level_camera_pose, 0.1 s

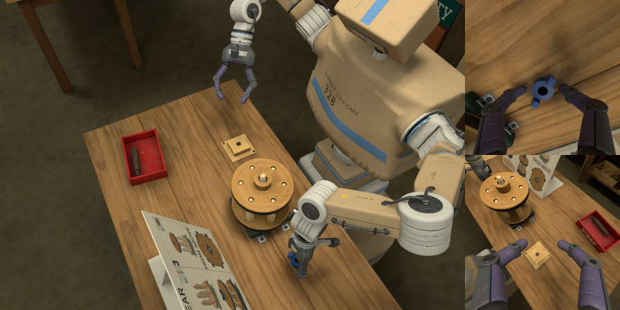R -17 800 778, -17 77 -62, -97 0 26, 50, tips 0 -33 146, 0 33 146. L 158 1028 380, 0 100 0, 1 0 -100, 54, tips 0 36 146, 0 -35 146. Base. Camera 1044, -2 81 58, 100 2 0
R496700445483577438403500526050t500500500i500500500 L540757345500600500501500400054t500500500i500500500 B500500500

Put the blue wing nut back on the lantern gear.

L540757345500600500501500400047t500494500i500506500
